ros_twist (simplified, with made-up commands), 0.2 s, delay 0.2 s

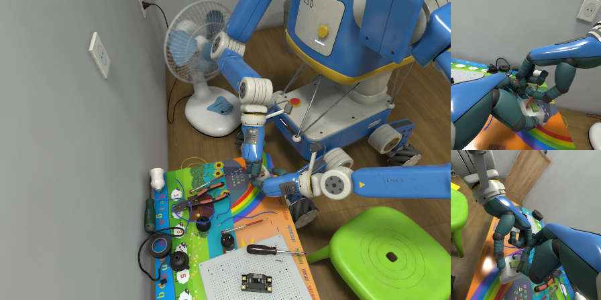R 397 163 283, 1 13 -99, 68 73 10, 0, tips 18 40 107, 19 51 109, 6 45 63. L 387 167 263, 3 -82 -57, -100 -4 0, 26, tips 14 -18 124, 15 -73 125, 6 -45 63. Base. Camera 609 566 950, -20 -60 -77, -90 43 -11

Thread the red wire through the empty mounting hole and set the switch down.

right_twist: {linear: {x: -0.004, y: 0.006, z: 0.001}, angular: {x: -0.21, y: -0.28, z: 0.00}}
right_gripper: {position: 0.000}
right_thumb: {thumb_x: 0.000, thumb_y: 0.000, thumb_z: 0.000}
right_index: {index_x: 0.000, index_y: 0.000, index_z: 0.000}
right_middle: {middle_x: 0.000, middle_y: 0.000, middle_z: 0.000}
left_twist: {linear: {x: 0.000, y: 0.000, z: 0.000}, angular: {x: 0.00, y: 0.00, z: 0.00}}
left_gripper: {position: 0.011}
left_thumb: {thumb_x: 0.000, thumb_y: 0.000, thumb_z: 0.000}
left_index: {index_x: 0.000, index_y: 0.000, index_z: 0.000}
left_middle: {middle_x: 0.000, middle_y: 0.000, middle_z: 0.000}
cmd_vel: {linear: {x: 0.000, y: 0.000}, angular: {z: 0.00}}
